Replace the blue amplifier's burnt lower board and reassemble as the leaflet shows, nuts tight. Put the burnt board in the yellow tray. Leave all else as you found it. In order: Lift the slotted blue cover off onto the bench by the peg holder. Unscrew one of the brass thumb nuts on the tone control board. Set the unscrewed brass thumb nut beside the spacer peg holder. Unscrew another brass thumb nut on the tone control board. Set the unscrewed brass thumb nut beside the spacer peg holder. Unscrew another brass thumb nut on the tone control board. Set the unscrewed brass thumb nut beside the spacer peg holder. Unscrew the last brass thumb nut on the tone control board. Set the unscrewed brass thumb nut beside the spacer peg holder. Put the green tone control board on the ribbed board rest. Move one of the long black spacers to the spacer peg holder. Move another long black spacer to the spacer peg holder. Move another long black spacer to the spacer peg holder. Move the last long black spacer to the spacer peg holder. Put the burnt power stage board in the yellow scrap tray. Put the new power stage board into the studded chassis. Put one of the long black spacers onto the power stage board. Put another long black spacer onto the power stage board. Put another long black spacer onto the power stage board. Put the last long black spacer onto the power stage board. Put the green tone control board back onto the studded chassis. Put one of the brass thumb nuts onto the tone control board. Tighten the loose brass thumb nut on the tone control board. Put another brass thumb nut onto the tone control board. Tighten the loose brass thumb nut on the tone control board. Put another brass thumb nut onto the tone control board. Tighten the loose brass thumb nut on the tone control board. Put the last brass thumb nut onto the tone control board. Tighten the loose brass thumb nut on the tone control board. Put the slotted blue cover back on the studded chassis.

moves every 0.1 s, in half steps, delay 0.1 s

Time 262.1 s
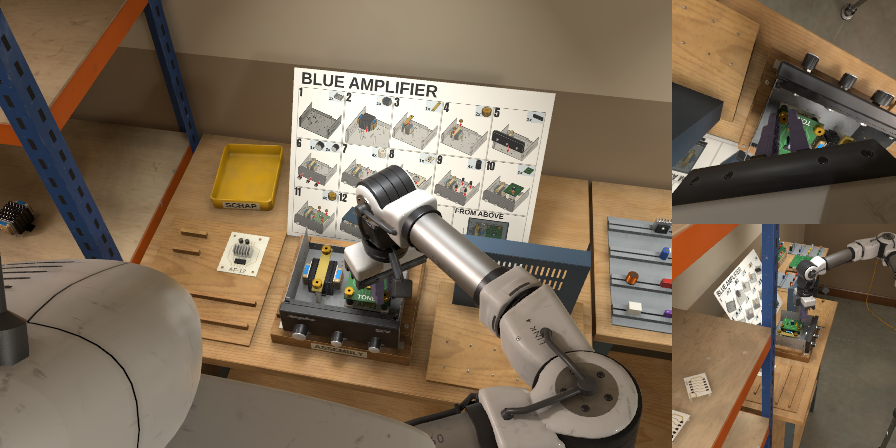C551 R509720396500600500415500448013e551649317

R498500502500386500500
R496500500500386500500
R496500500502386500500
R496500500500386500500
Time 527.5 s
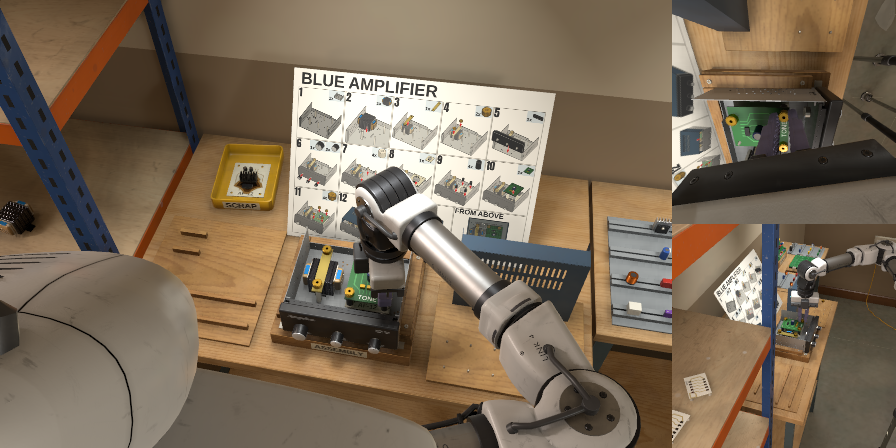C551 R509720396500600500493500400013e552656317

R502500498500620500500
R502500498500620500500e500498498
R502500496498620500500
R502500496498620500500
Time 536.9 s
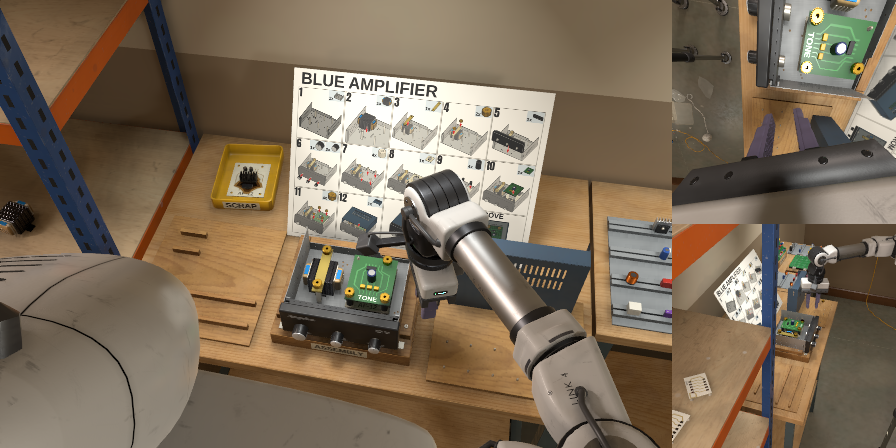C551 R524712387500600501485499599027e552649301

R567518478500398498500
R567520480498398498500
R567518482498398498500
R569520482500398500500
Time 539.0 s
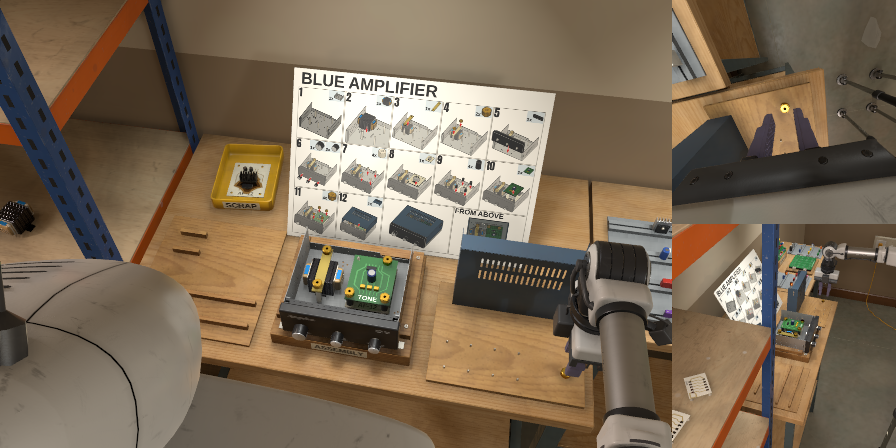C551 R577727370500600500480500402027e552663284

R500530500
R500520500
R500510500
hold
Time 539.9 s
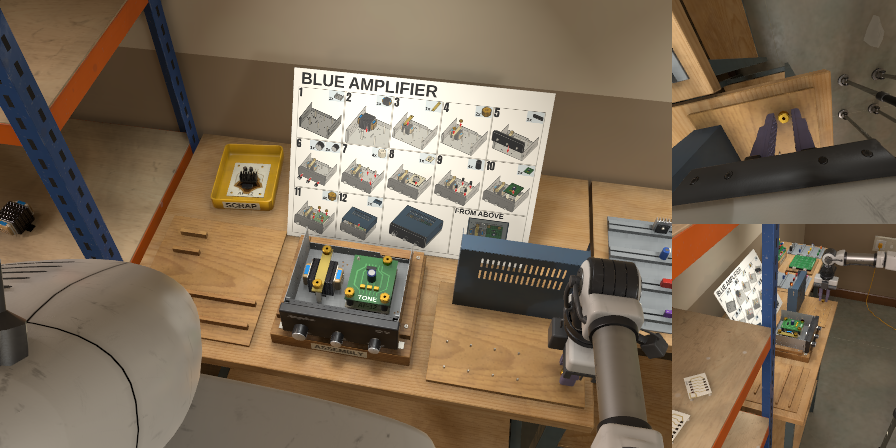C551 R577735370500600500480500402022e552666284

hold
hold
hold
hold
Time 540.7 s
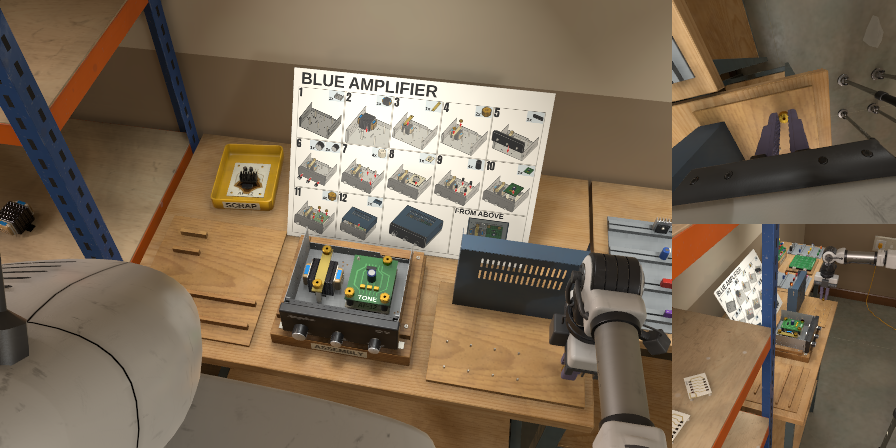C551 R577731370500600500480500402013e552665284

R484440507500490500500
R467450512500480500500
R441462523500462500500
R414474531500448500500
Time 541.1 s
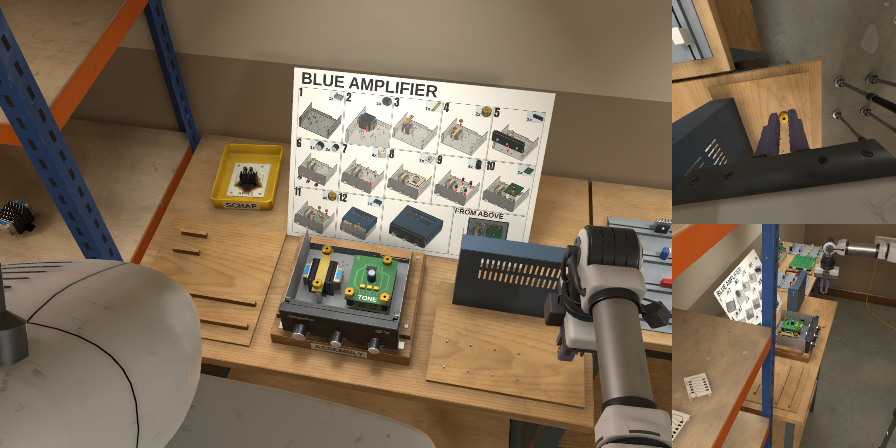C551 R573720372500600500488500401013e552659284

R396480536500436502500
R388482540500430502500
R383482544500428500500
R381482544500428500500e505496558
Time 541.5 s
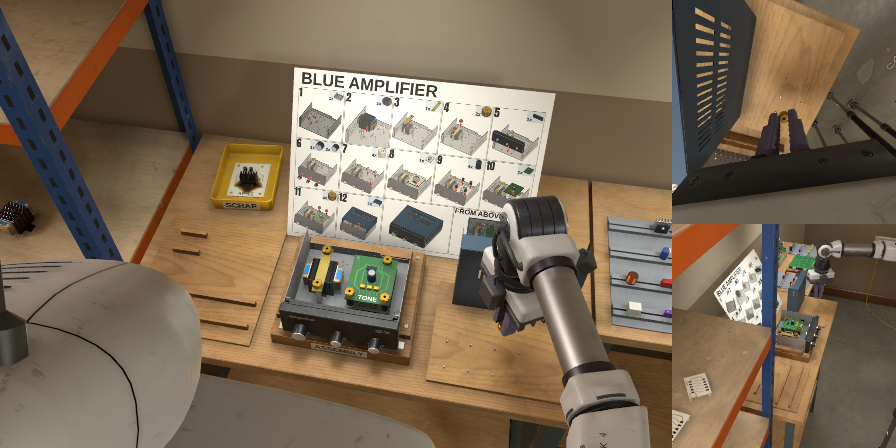C551 R552715380500600500533500406013e552656289

R383482546500428500500e504504566
R387484552500428502500e502502578
R394490566500428502500
R404496579500428500500
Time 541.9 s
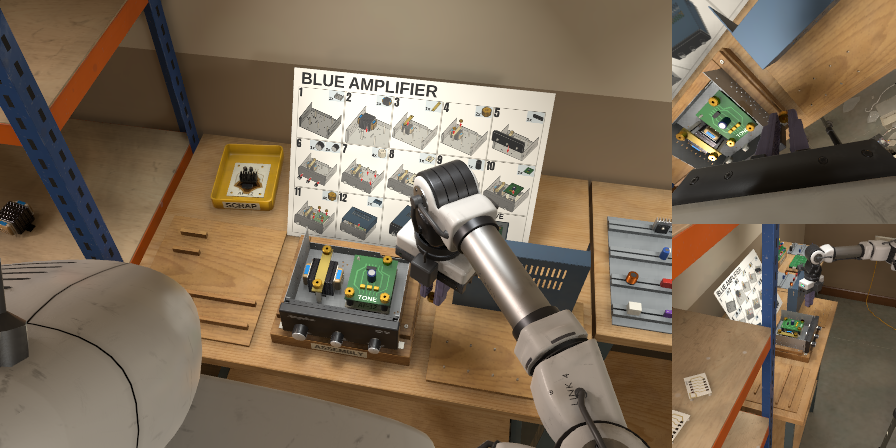C551 R524711392500600500582500442013e553655304

R411500585500430500500
R417502584500432500500
R430506570502440500500
R449514551502450500500
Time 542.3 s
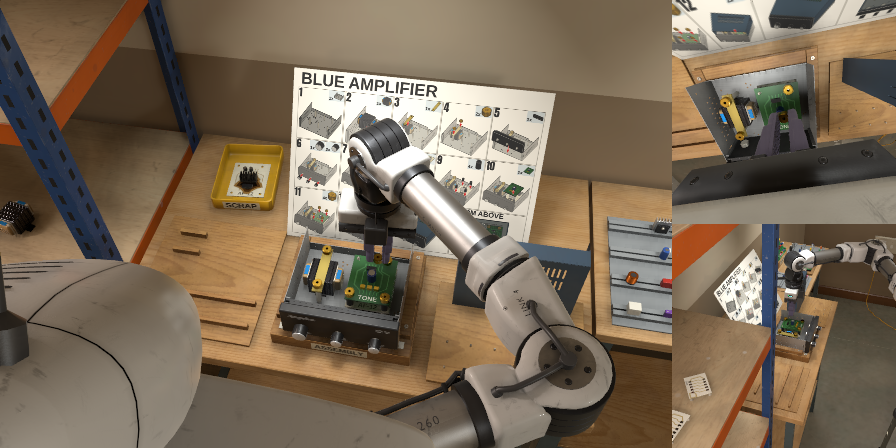C551 R505711410500600499600500491013e549655329

R470526530502460500500
R485534515502468500500
R496524506502482500500
hold
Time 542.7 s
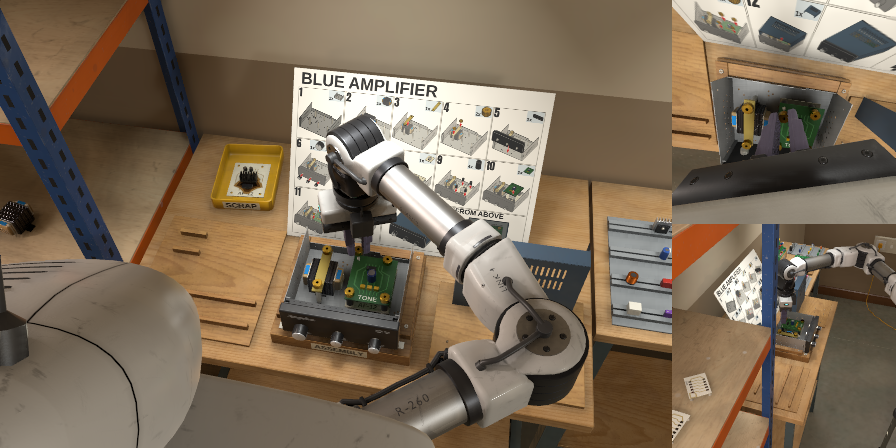C551 R499717416500600500598500520013e545658339

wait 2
R500500500
R500502502
R500506502
R502508502
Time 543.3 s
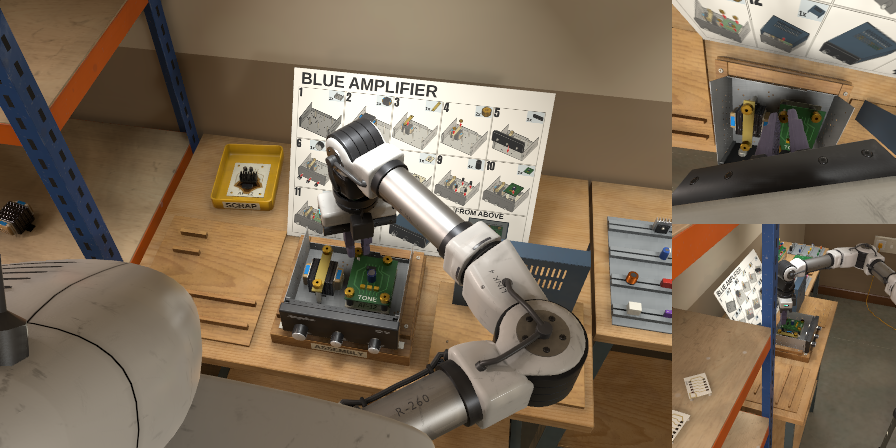C551 R499717416500600501598500520013e545659339

R500508500
R500506500
R500506500
R500508500
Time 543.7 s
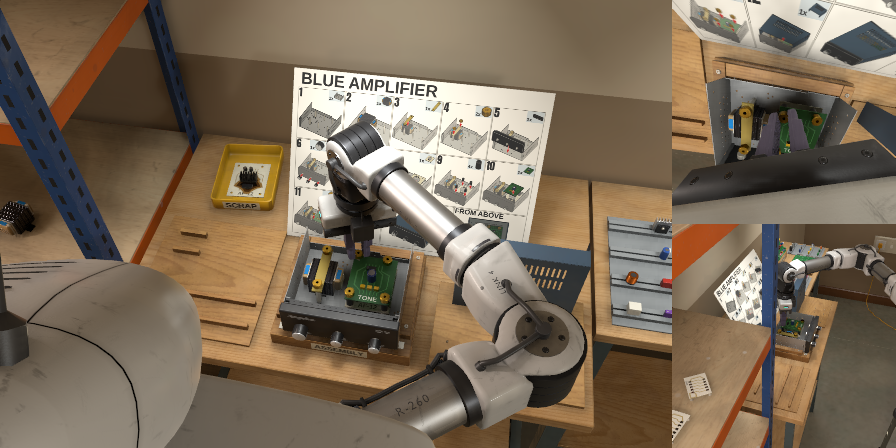C551 R499719416500600500598500520013e545660339

R500508500
R500500500
hold
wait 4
R500500498498550500500
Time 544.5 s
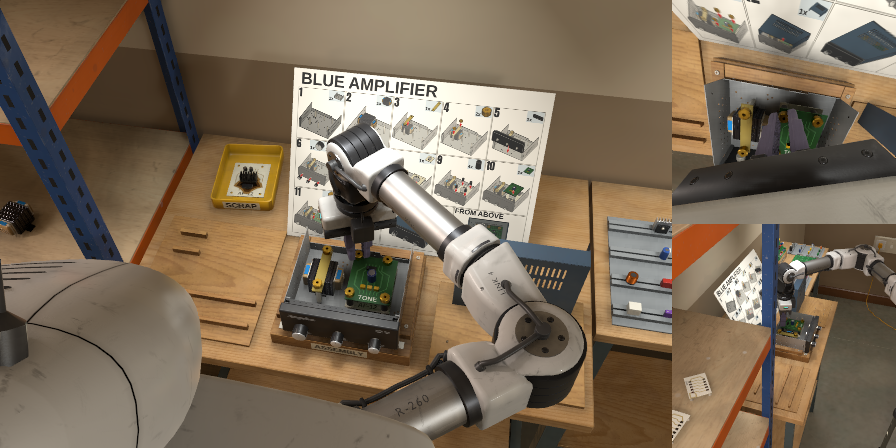C551 R499720416500600501598500520013e545660339

R500500498498600500500
R500500498500616502500
R500500498500618502500
R500500498498618502500
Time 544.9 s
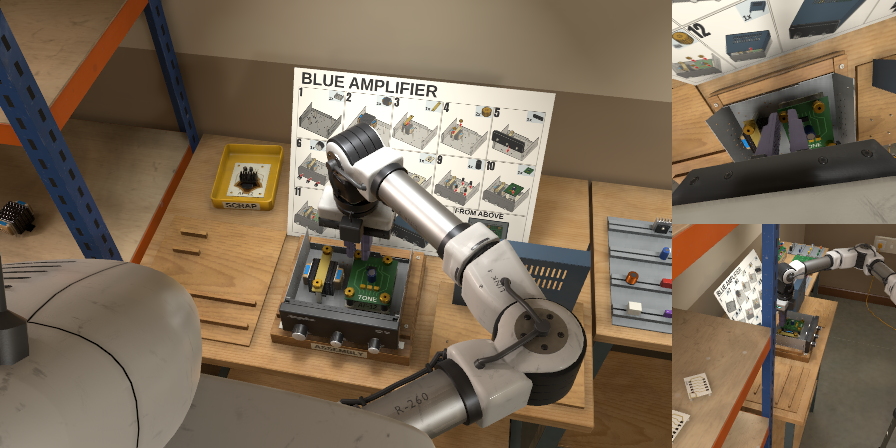C551 R499720416500600500593500463013e545659339

R500500498498618502500e500500500
R500500496500620500500
R500500496500620500500
R500500496498618502500
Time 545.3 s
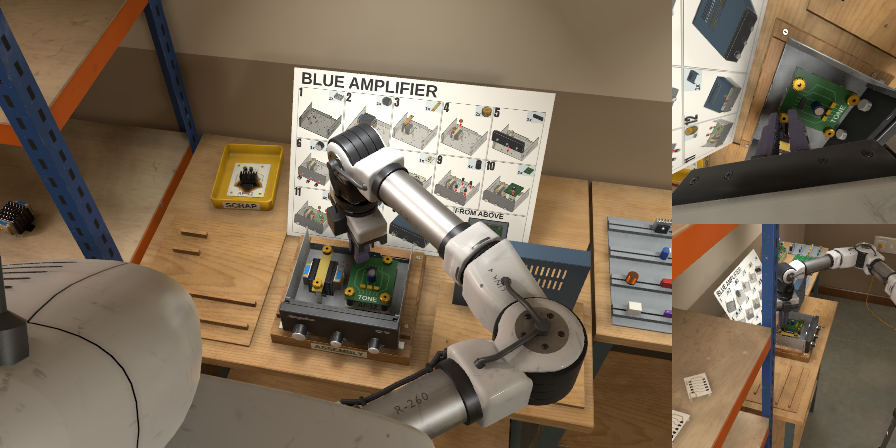C551 R499720416500600500539500408013e545658339

R500500496498618502500
R500500496498620500500
R498500496498620500500e500498500
R498500496498618500500
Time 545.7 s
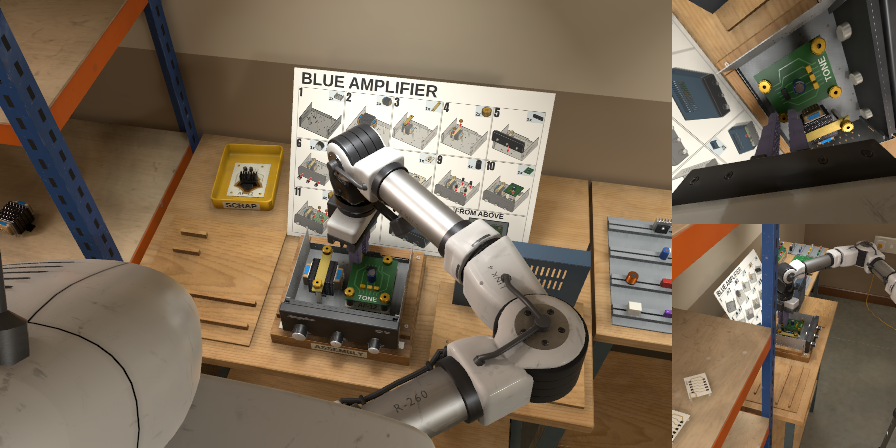C551 R499720416500600500443500418013e545656339

R498500496500618502500
R498500496500620502500
R498500498498620502500
R498500498498618502500
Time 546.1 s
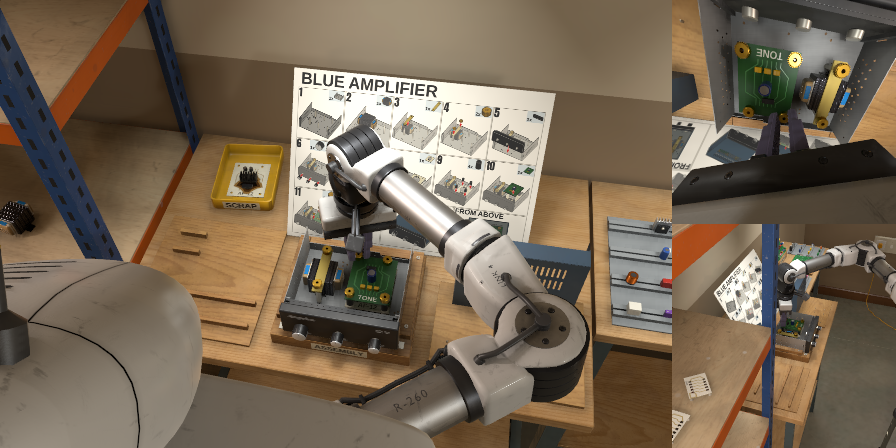C551 R499720416500600501400500493013e545655338

R498500498498618502500
R498500498498618502500e498492502
R498500498498620502500
R498500500498620502500
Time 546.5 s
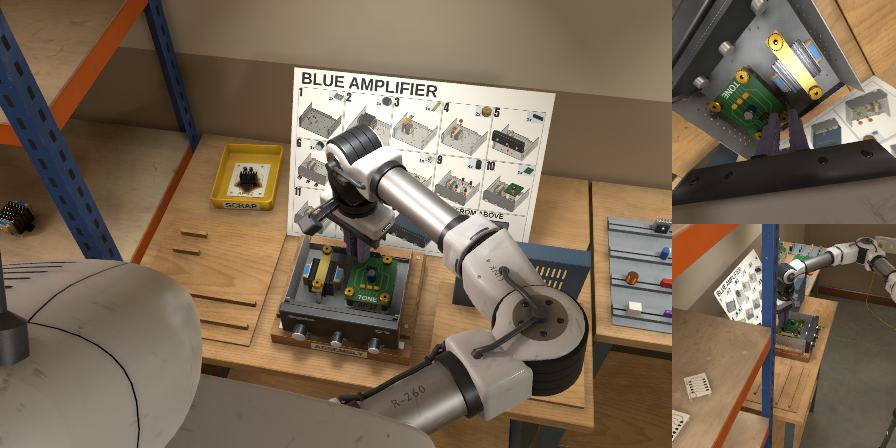C551 R499720416500600501432500573013e545653339

R498500500498618502500e498490502
R498500500500618500500
R500500500500612500510
R500500500500578502500
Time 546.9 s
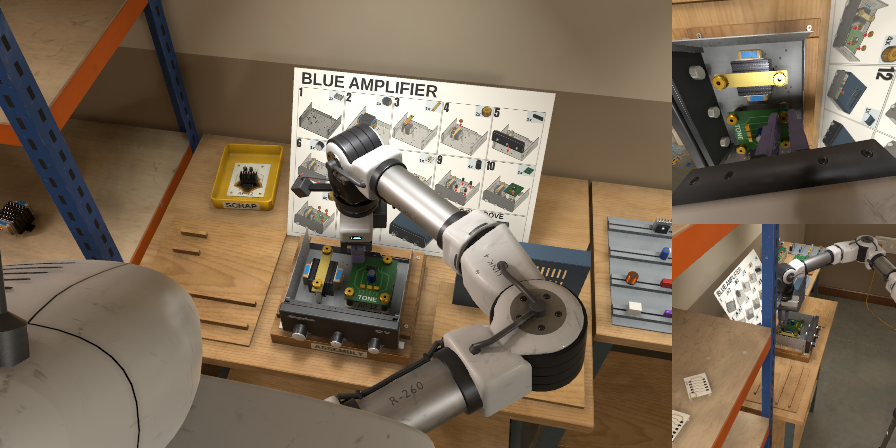C551 R499720416500600500515500599013e544650339

R500500500500530502500
R500500498500464500500e502512500
R500500498500408498500
R500500500500384500500
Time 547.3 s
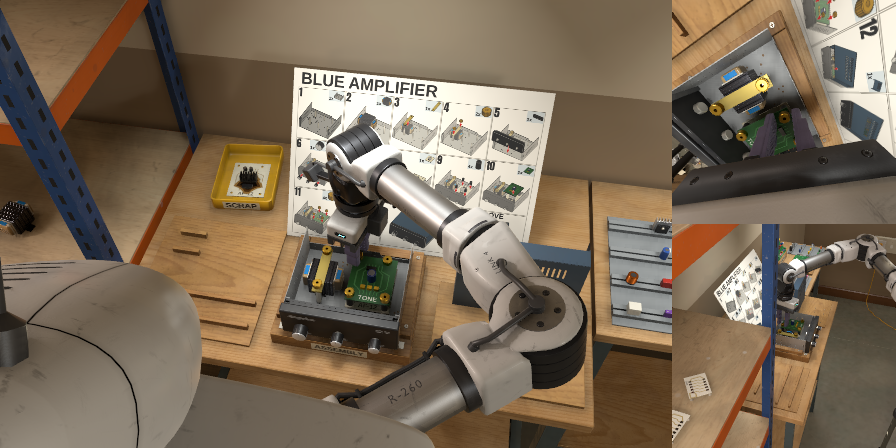C551 R499720416500600500544500590023e544650339

R500500500500382500500
R502500500500382500500
R500500500502380498500
R500500500502380498500
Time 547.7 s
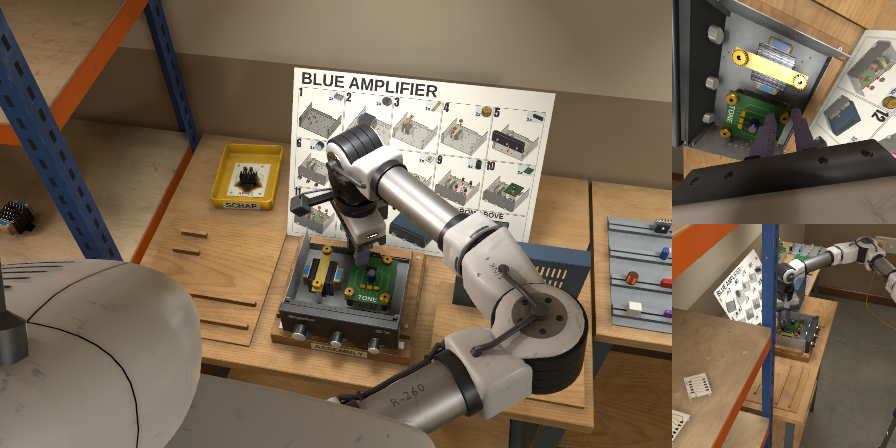C551 R499720416500600500452500588023e545652339

R500500500500380500500
R500500500500382500500e502518500
R500500500500382500500
R500500500500380498500
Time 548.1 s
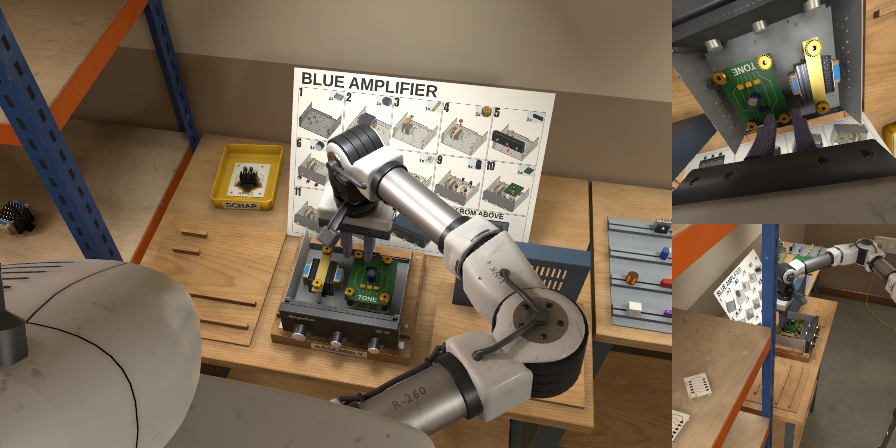C551 R499720416500600500401500517023e545655339

R500500500502380498500
R500500500500380500500
R500500500500380500500
R500500500500382500500
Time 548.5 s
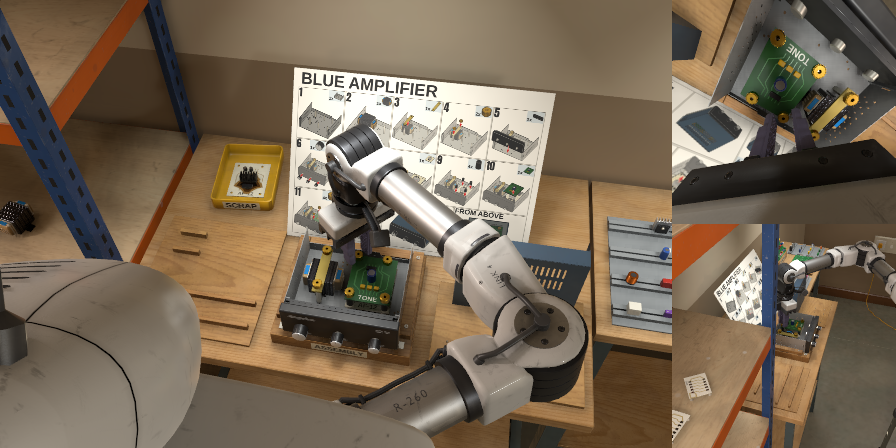C551 R499720416500600500426500433023e545656339

R500500500500382500500
R500500500500380500500
R500500500502380500500
R500500500502380500500e500510500
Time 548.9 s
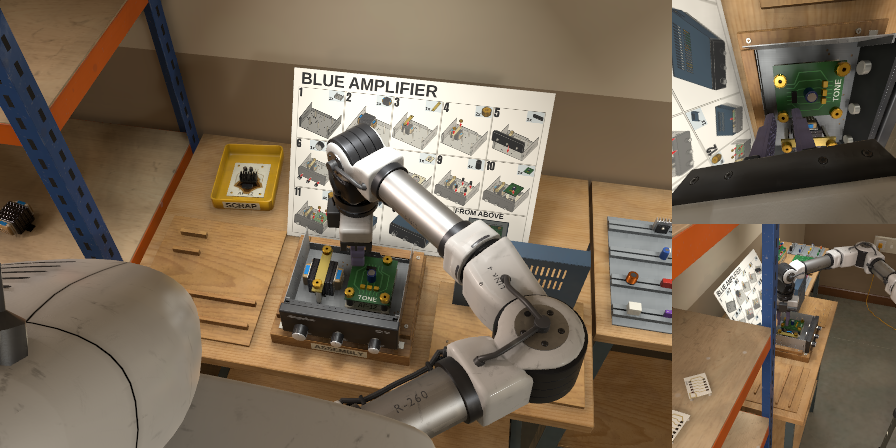C551 R499720416500600500506500400023e545657339

R500500500500382498500
R500500500500382498500
R500500500500380498500
R500500500500380500500
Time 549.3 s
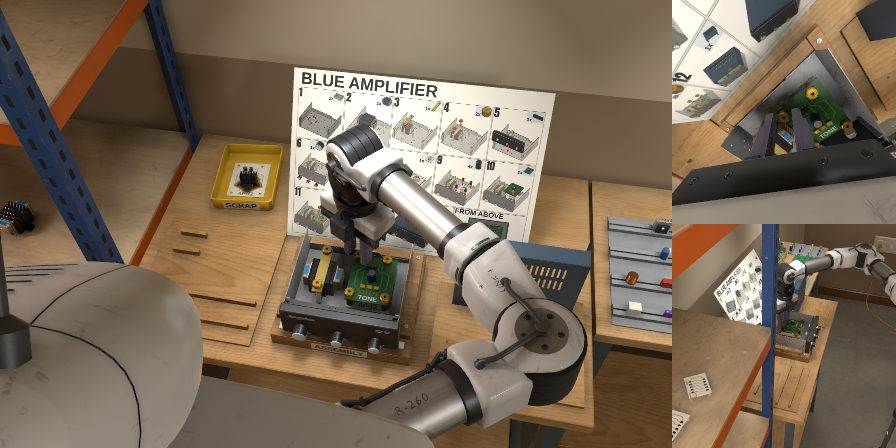C551 R499720416500600500575500434023e545659339

R500500500500388500484
R500500500500424500500
hold
R500500500500536500500
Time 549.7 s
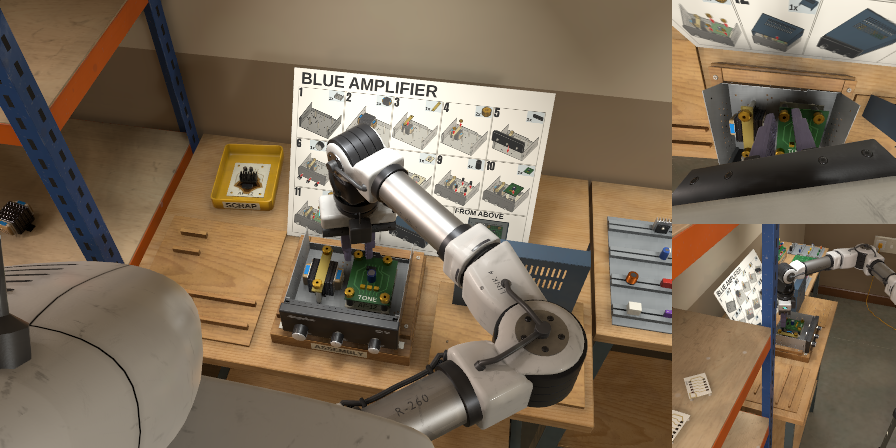C551 R499720416500600500599500516023e545659339

R500500500500590500500e500500500
R500500500500614500500
R500500500500618500500
R500500500500620502500
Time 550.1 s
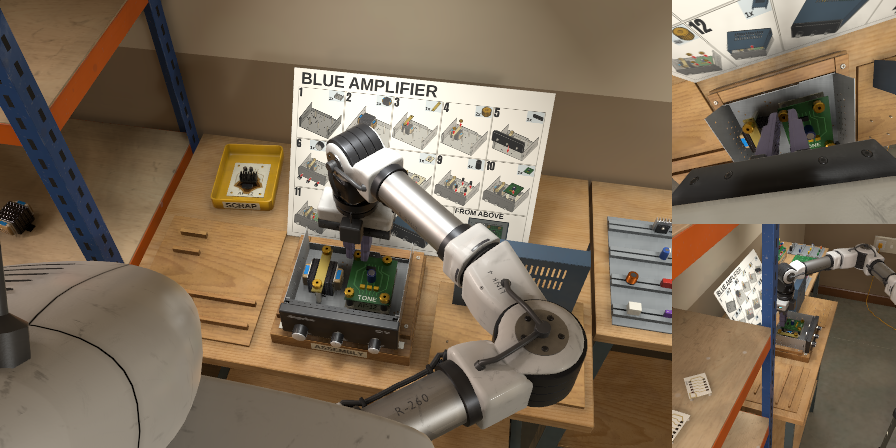C551 R499720416500600500593500464013e545659339

R500500500500620502500e500500500
R502500500500620502500
R502500500500620500500
R502500498500620500500
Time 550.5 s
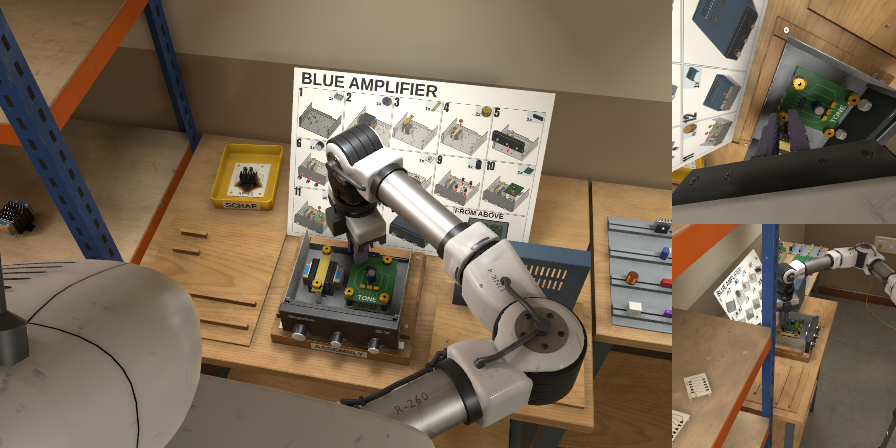C551 R499720416500600500530500405013e545658339

R500500498500618500500
R500500498498618502500
R500500498498620502500e500500500
R500500498498620500500
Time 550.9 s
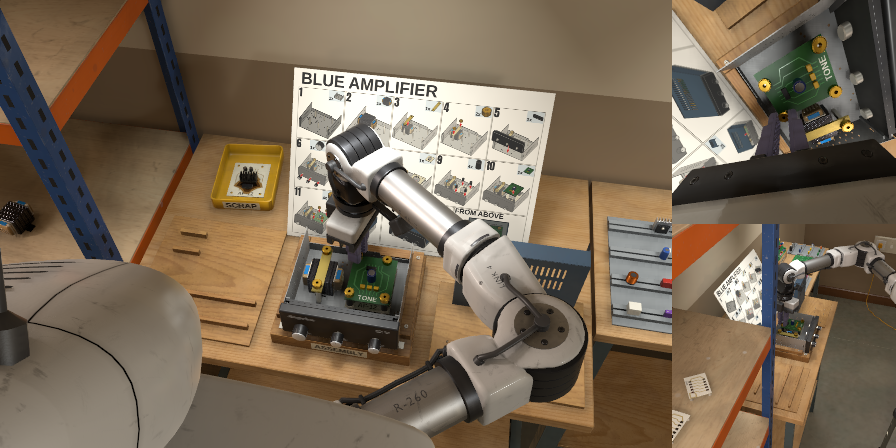C551 R499720416500600500444500417013e545656339

R500500498498620500500
R500502498500620500500
R500502498500618500500
R500502498498618502500
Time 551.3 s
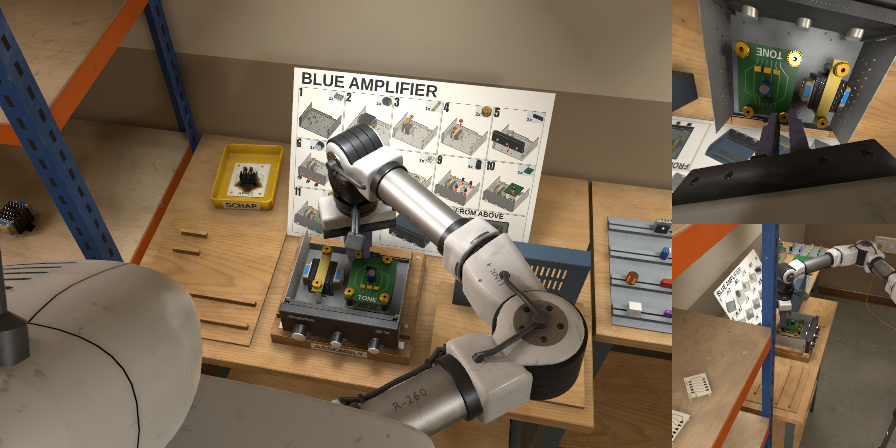C551 R499720416500600501400500493013e545655339

R500502498498620502500e500496500
R500502498500620502500
R500502498500620502500
R498502498498618502500
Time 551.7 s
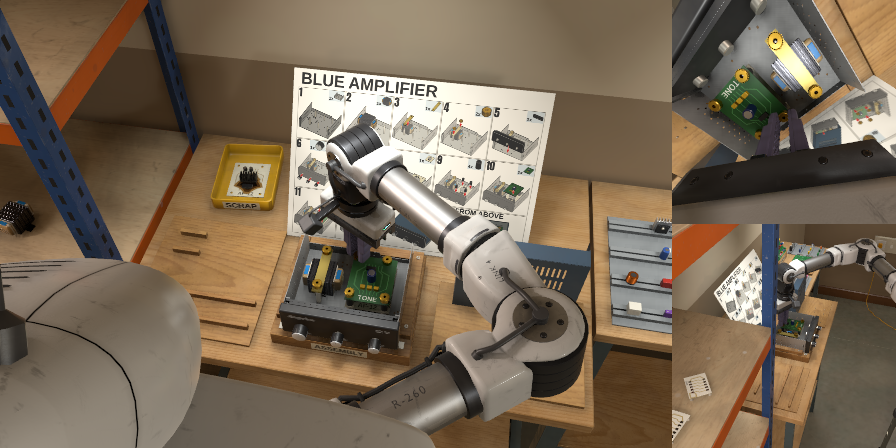C551 R499720416500600501432500573013e545653339

R498502498498618502500
R498502498498620500500
R500502498498612500510e498494502
R498502498500576500500
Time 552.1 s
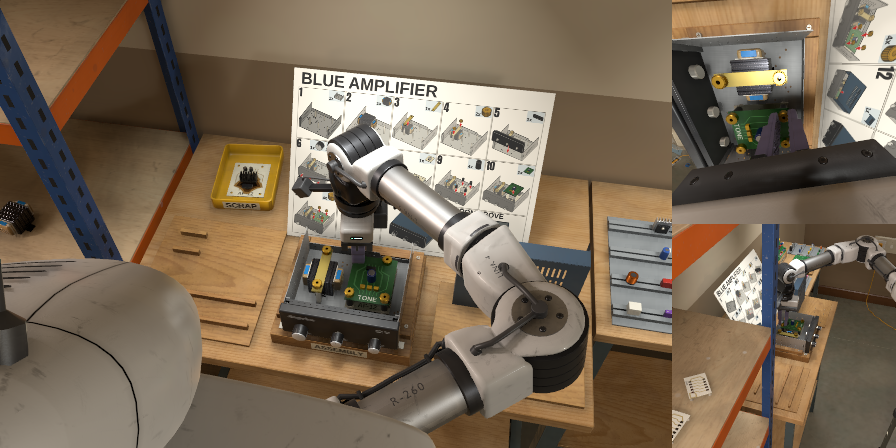C551 R499720416500600500515500599013e544650339

R498502498500538502500
R498502498498514502500
R498502498498504500500
R500500500
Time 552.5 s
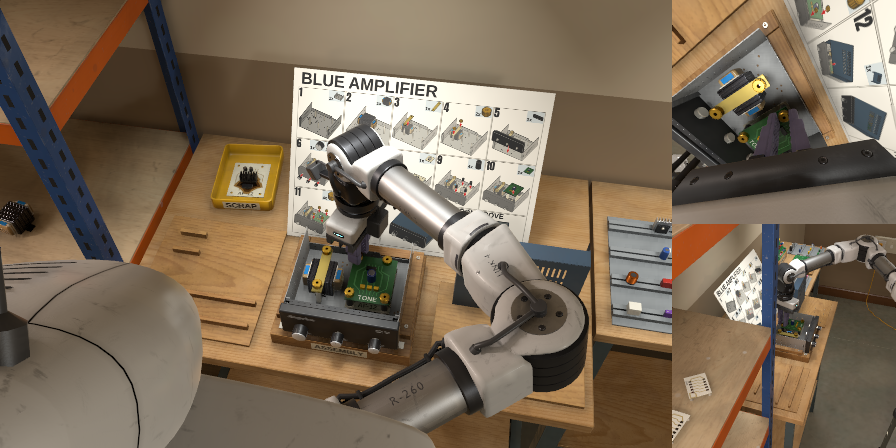C551 R499720416500600500551500586023e544650339

hold
hold
hold
R500500502500450500500
R500500500500400500500
